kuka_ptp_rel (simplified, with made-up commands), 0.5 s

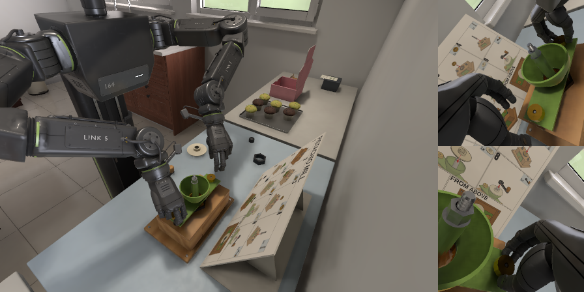R joints 93 46 -119 113 41 -69 105, 520 -202 119, 0 0 -100, 94 -34 0, 22, tips 8 19 104, 20 54 105, 5 53 105, -9 36 47, -18 35 43. L joints 99 23 -117 105 54 -43 68, 514 -19 164, 0 0 -100, -82 57 0, 46, tips 13 -10 104, 20 -69 105, 5 -69 105, -8 -34 55, -18 -32 50. Torso joints 770. Base. Camera 771 -409 591, -42 67 -62, 83 56 4

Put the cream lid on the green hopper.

R: PTP_REL {A1 1.45, A2 1.13, A3 0.39, A4 1.23, A5 1.27, A6 -0.54, A7 -1.07}
R: GRIP(43.4)
R: SET_thumb({thumb_x 2.0, thumb_y -9.9, thumb_z 0.0})
R: SET_index({index_x 0.1, index_y 11.6, index_z 0.2})
R: SET_middle({middle_x 0.9, middle_y 15.1, middle_z -0.4})
R: SET_ring({ring_x 0.2, ring_y -1.8, ring_z 4.2})
R: SET_little({little_x -0.4, little_y -1.6, little_z 2.7})
L: PTP_REL {A1 2.34, A2 12.43, A3 -9.93, A4 12.18, A5 -2.04, A6 14.36, A7 -18.70}
L: GRIP(46.9)
